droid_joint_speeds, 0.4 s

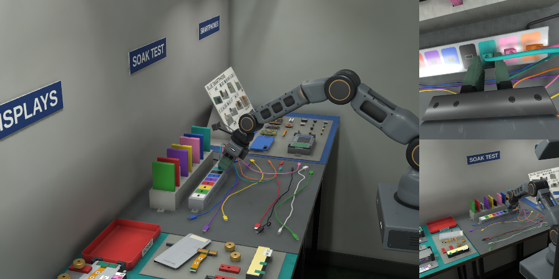R joints 13 52 72 9 27 -15, 704 -140 61, 49 -4 -87, -10 -100 0, 20. Torso joints 503. Base. Camera 374 1641 802, 20 -92 -34, -98 -21 0

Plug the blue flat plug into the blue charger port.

[-0.11, -0.35, 0.16, -0.16, 0.35, 0.91, 0.78, 0.000, 0.000, 0.000, 0.000]
